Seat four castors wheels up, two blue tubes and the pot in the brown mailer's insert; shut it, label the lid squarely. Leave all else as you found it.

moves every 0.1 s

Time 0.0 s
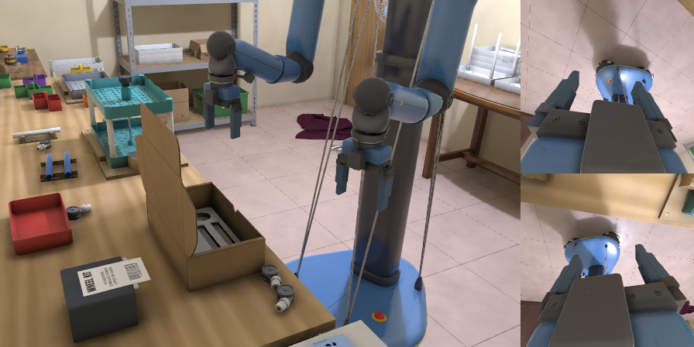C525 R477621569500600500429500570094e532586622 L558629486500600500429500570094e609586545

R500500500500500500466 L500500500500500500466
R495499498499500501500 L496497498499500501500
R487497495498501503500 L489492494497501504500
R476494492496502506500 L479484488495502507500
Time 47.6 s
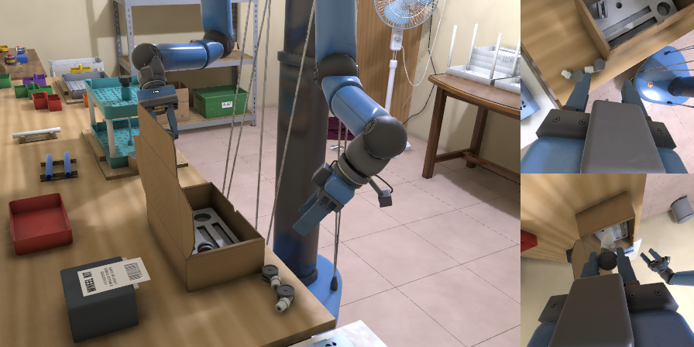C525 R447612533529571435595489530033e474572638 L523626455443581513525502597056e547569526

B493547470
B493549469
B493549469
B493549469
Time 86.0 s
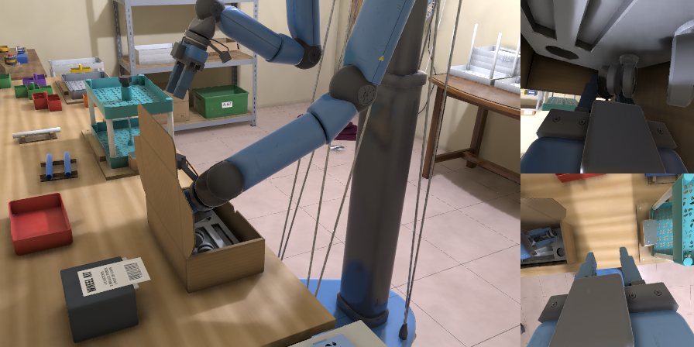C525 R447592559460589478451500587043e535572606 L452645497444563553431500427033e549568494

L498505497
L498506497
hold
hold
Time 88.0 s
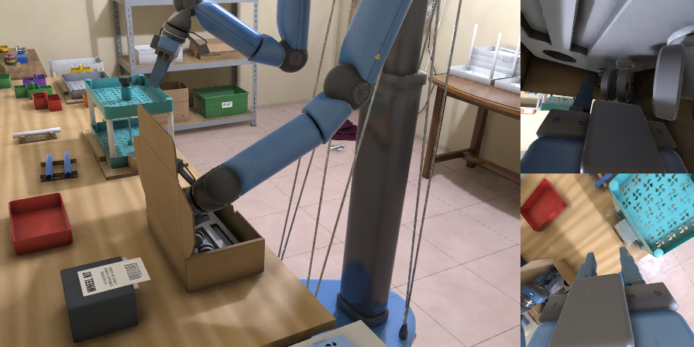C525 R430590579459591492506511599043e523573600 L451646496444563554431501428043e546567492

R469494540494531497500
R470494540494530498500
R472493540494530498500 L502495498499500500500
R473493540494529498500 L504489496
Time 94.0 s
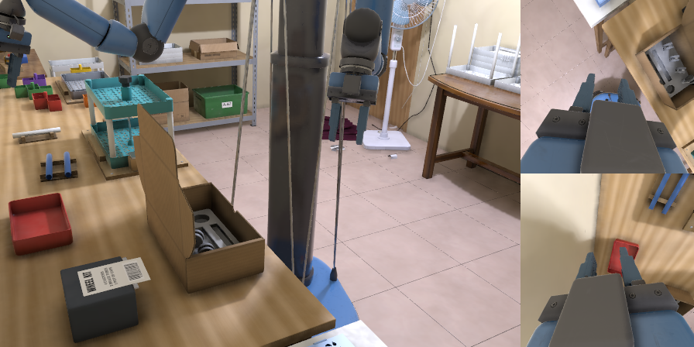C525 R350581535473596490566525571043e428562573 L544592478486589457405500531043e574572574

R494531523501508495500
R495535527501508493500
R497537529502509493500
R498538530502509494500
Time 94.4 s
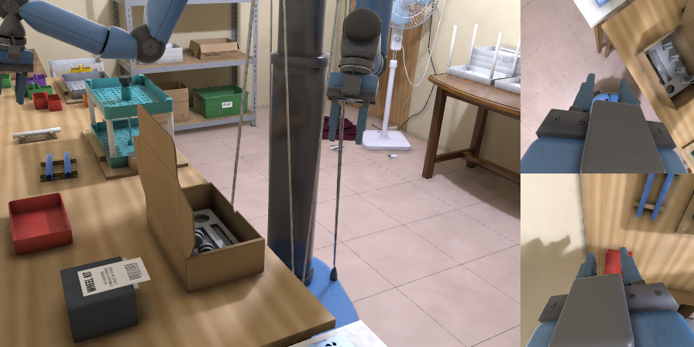C525 R347597546482598495576517562043e429563577 L544592478486589457405500531043e574572574

R499537530501510494500
R500536531501510494500
R501536531501510494500
R502536531500510495500
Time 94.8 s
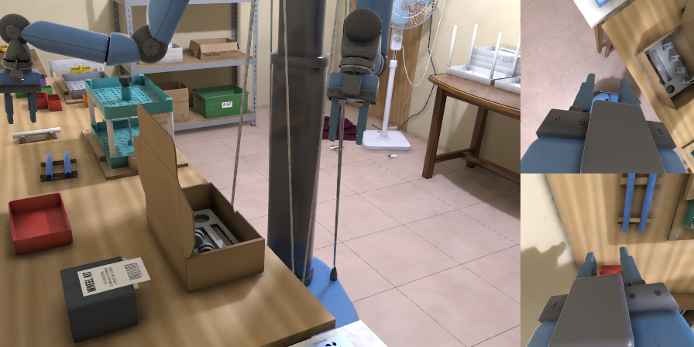C525 R347613559491600499586509550043e429564582 L544592478486589457405500531043e574572574

R503535531500510495500
R504533530501510495500
R505528527501509496500
R505521520500506497500
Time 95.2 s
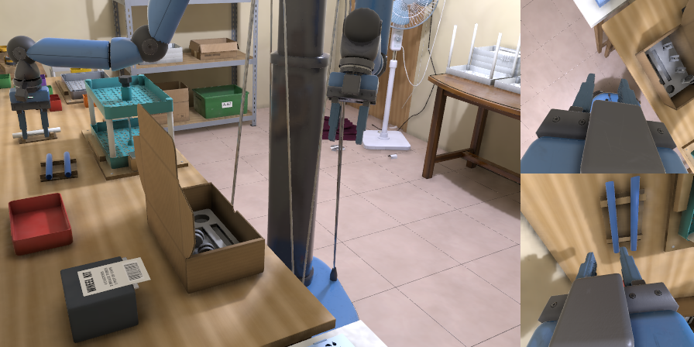C525 R349628572498600500593502537043e429564586 L544592478486589457405500531043e574572574

R504514513500504498500
R501506506
hold
hold
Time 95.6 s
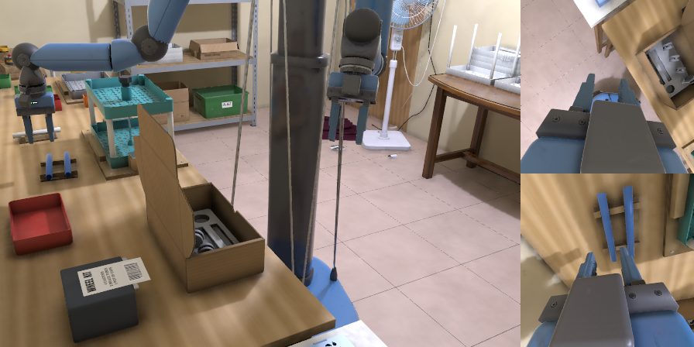C525 R350632576500600500594500533043e429564587 L544592478486589457405500531043e574572574

hold
R502508500
R503517500
R505527499500499500500
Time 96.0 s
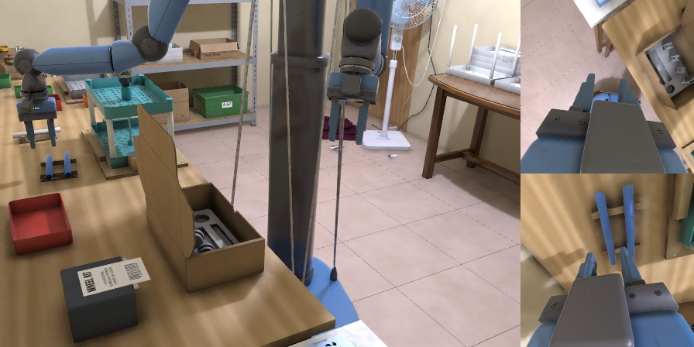C525 R351635576500600500594500533043e429564587 L544592478486589457405500531043e574572574

R505533499
R503531499
R501525499
R500520500
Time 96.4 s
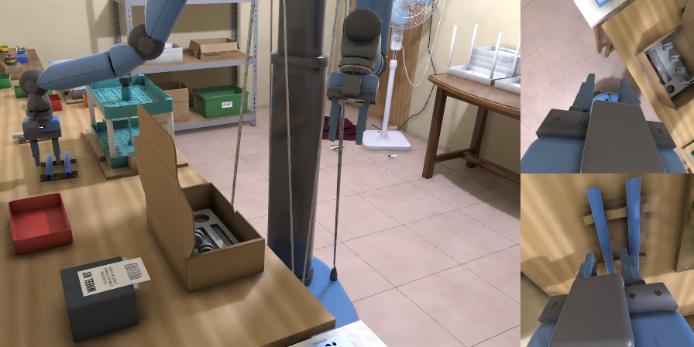C525 R352650575500600500594500534043e427563587 L544592478486589457405500531043e574572574

R500515500
R500508500
hold
hold
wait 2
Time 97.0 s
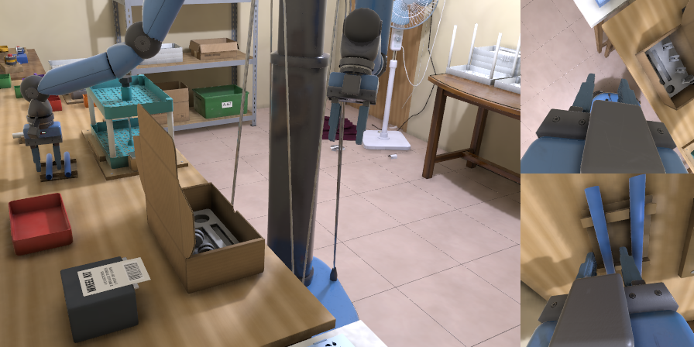C525 R352653575500600500594500534043e425562587 L544592478486589457405500531043e574572574

R500500501500500500470
hold
R500499500
hold
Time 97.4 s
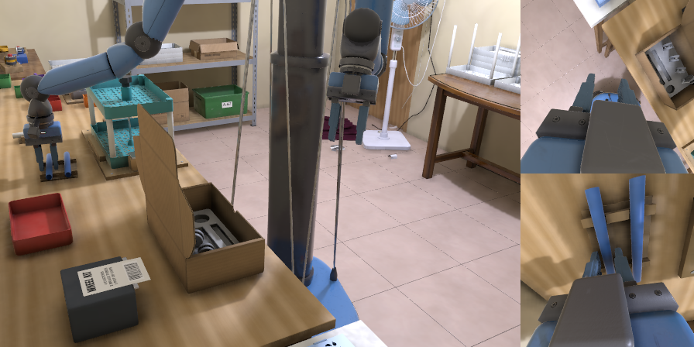C525 R352653576500600500594500534020e425562587 L544592478486589457405500531043e574572574

hold
hold
R500495500
R500486500500500500495
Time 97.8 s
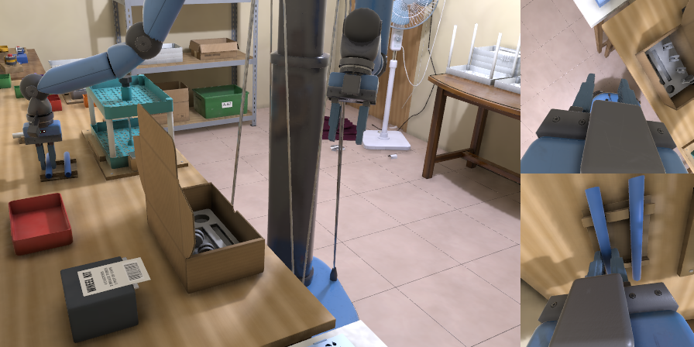C525 R352651575500600500594500534016e425563587 L544592478486589457405500531043e574572574

R500476498500498500500
R502468493500495501500
R506466483501489502500
R512469470503481503500
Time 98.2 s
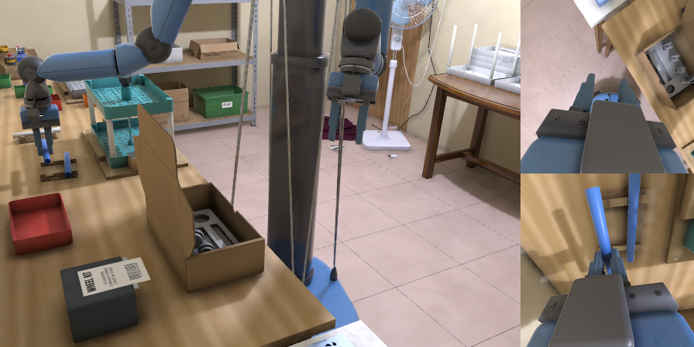C525 R354638570497600501589502546016e431565586 L544592479486589457405500531043e574572574

R517472462503475504500
R521474460503473505500
R525475460504473504500
R527476462505474504500
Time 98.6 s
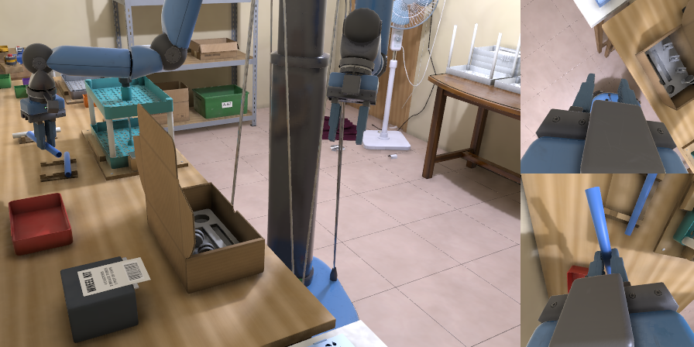C525 R363626552489599504564504577016e442569583 L544592478486589457405500531043e574572574

R529476464505474504500
R530476466504475504500
R531476466504475504500
R531475466505475504500
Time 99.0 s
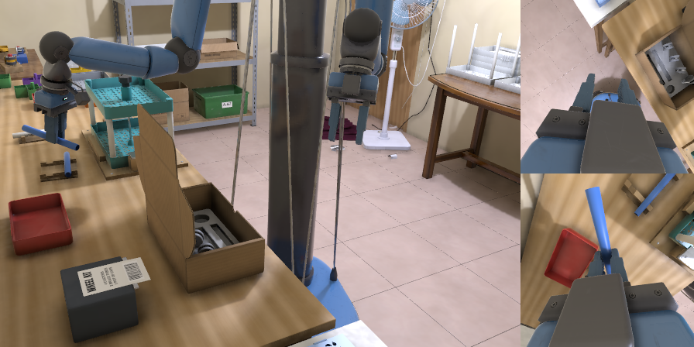C525 R377615537480598506530501596016e451571581 L544592478486589457405500531043e574572574

R530474467504475504500
R529472467503475505500
R528471467502475505500
R527469466501475505500
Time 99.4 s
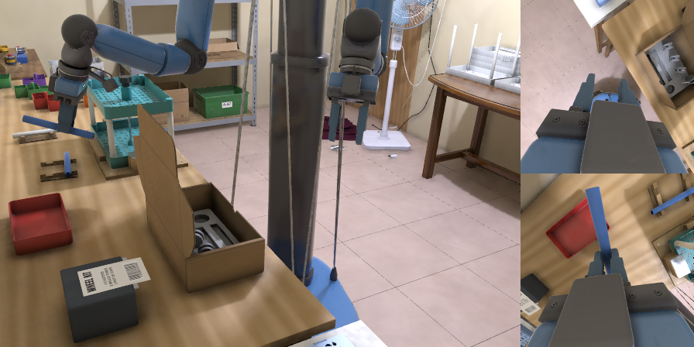C525 R389602522471596501491497600016e455571580 L544592478486589457405500531043e574572574

R525468465500475506500
R524467465499476506500
R523466466498476506500
R523465466498476507500
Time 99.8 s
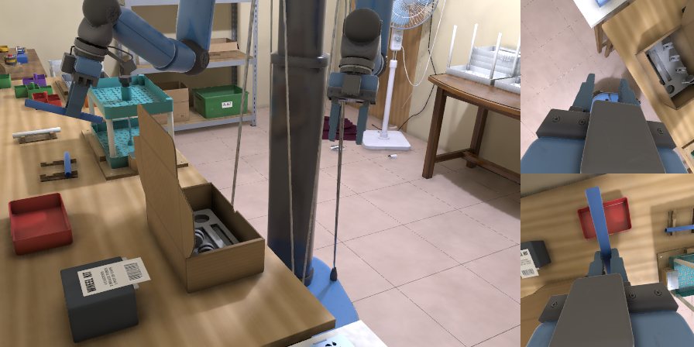C525 R400587507464592487456495590016e457571576 L544592478486589457405500531043e574572574

R525465467499477508500
R527465468499477508500
R530467470499477508500
R534469472500478509500
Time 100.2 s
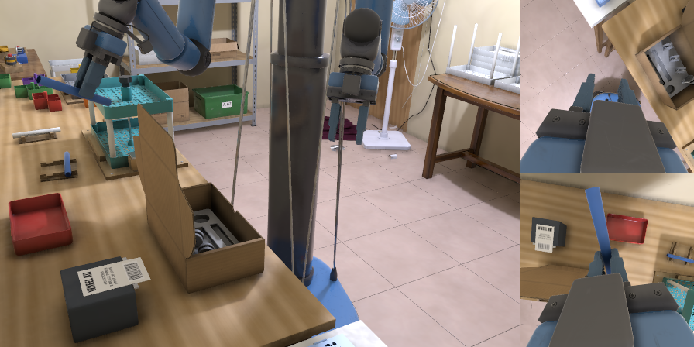C525 R413573493459587473429488569016e458570570 L544592478486589457405500531043e574572574

R538472474500478510500
R542477476501479510500
R546484479503479510500
R548490482505479510500
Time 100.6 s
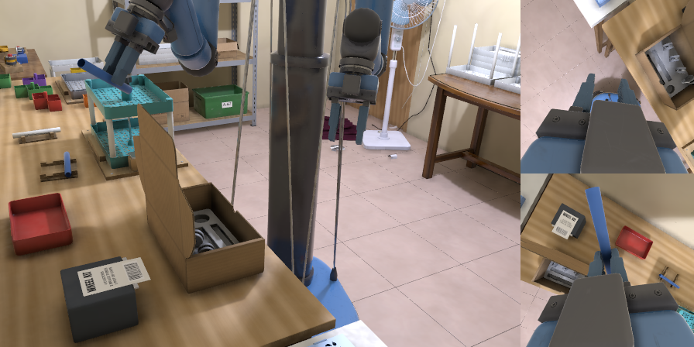C525 R432564483457582462413474542016e463569565 L544592478486589457405500531043e574572574

R549499484506479509500
R550508486507480508500
R547518487509480507500
R543526488511481506500
